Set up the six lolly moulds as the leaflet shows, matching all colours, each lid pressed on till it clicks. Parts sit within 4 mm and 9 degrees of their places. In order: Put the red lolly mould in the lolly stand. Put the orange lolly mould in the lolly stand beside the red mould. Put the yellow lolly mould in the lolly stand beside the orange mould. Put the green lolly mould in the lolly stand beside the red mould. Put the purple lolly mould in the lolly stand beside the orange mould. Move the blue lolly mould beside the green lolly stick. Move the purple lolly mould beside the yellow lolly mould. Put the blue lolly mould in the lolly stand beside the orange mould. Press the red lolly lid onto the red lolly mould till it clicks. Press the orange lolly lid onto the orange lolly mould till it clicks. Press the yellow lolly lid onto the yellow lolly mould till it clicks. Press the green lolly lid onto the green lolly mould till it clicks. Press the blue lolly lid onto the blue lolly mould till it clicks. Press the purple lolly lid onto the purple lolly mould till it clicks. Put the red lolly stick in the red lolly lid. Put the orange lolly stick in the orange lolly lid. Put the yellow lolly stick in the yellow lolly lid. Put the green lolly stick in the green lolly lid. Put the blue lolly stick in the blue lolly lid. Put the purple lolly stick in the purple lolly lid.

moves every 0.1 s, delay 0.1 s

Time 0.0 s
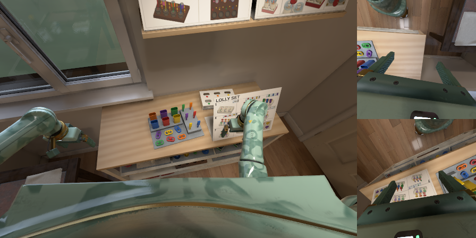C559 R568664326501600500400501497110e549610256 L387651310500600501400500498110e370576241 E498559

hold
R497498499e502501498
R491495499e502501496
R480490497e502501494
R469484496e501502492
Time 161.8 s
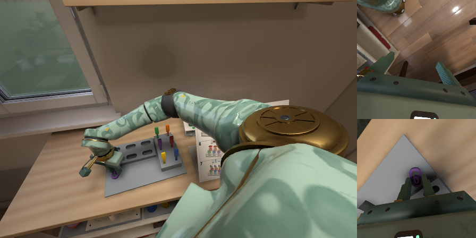C543 R429648326499600499402500522027e495567341 L378655183500600501441500419110e412568127 E446543

R500500500500500500472
hold
hold
hold
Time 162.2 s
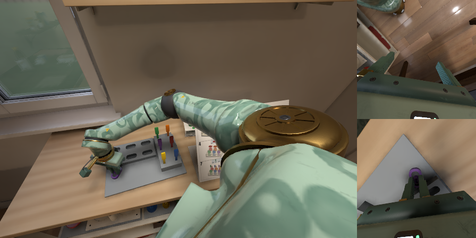C543 R429648326499600499403500522010e495567341 L378655183500600501441500419110e412568127 E446543

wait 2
R500496500
R500491500
R501484500
R502477501
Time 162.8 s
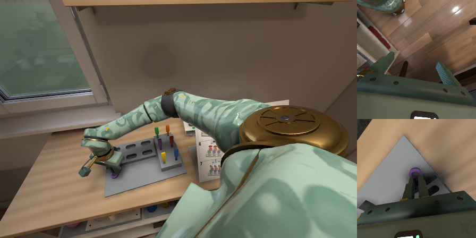C543 R429646326499600499402499522010e495566342 L378655183500600501441500419110e412568127 E446543

R506468507
R513462513
R523463522500502500500
R532468529500505499500
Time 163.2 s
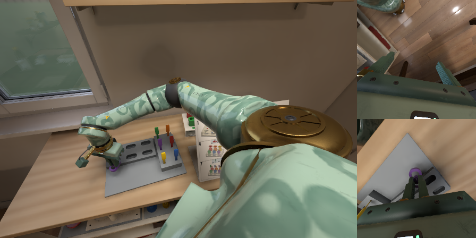C543 R432634329499600499402499522010e499558347 L378655183500600501441500419110e412568127 E446543

R538475532499508499500
R541480532499511499500
R543484533500513499500
R544487532500514499500
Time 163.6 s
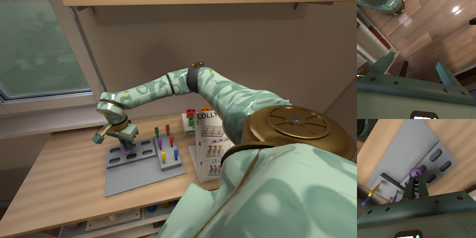C543 R447622342499600499406499533010e517550354 L378655183500600501441500419110e412568127 E446543

R545489530500516500500
R546490529500517500500
R547492529500518499500
R547493529500518499500
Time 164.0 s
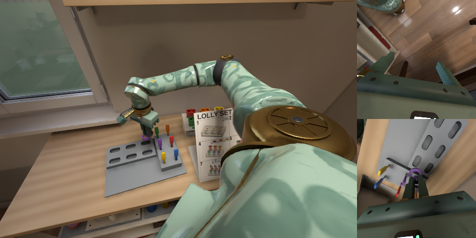C543 R466617355498600499416499554010e537547356 L378655183500600501441500419110e412568127 E446543

R546495527500518500500
R546495526500518500500
R546496525500518499500
R547497524500518499500
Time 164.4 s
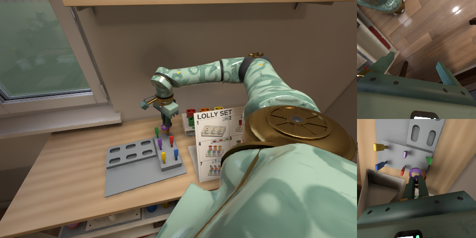C543 R486614367498600499433499575010e556544353 L378655183500600501441500419110e412568127 E446543

R548498524500518499500
R549498524500518500500
R550499523500517500500
R551500522500516500500
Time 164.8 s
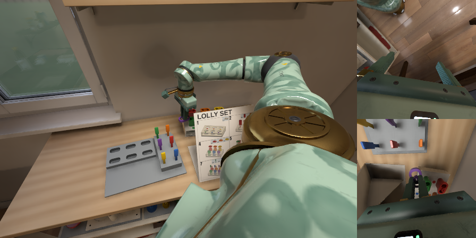C543 R507613378499600500456500590010e570541346 L378655183500600501441500419110e412568127 E446543

R550501521500515500500
R550502520500514499500
R551504518501512499500
R551505517501510500500
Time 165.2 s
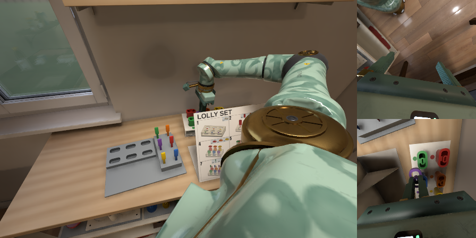C543 R529614387499600500478500598010e580539340 L378655183500600501441500419110e412568127 E446543

R550507515500507500500e513499489
R547510512e510501491
R537511508
R525511505
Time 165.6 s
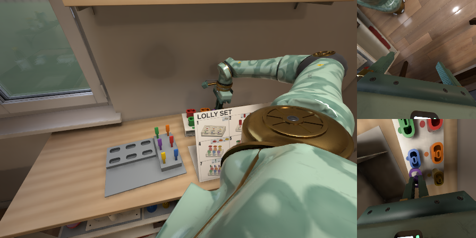C543 R551617393499600500488500599010e586538335 L378655183500600501441500419110e412568127 E446543

R513509502
R506507501
R502504500
hold
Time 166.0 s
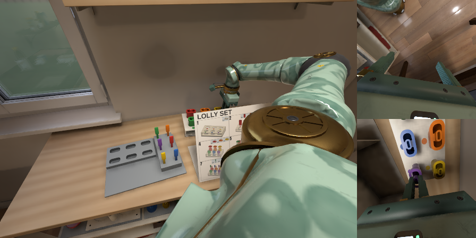C543 R558621395499600500488500599010e586538334 L378655183500600501441500419110e412568127 E446543

hold
hold
hold
R500504500
R500508500500501500500
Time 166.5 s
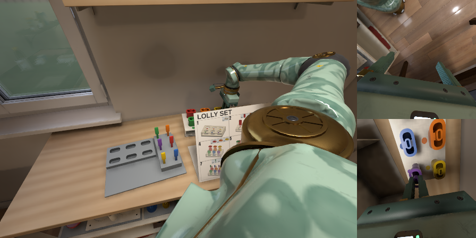C543 R558622395499600500488500599010e586538334 L378655183500600501441500419110e412568127 E446543

R500509500
R500509500
R500510500
R500510500
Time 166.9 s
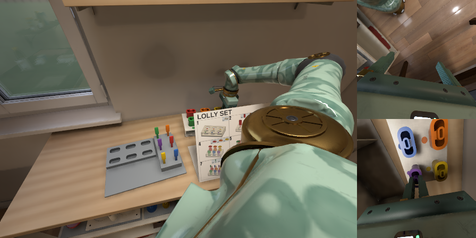C543 R558626395499600500489500599010e585539336 L378655183500600501441500419110e412568127 E446543

R500509500
R500510500
R500510500
hold
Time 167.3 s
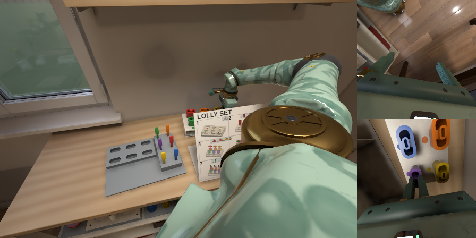C543 R558628396499600501489499599010e584539337 L378656183500600501441501419110e412568128 E446543

hold
R500506500
R500502500
R500497500
R500492499
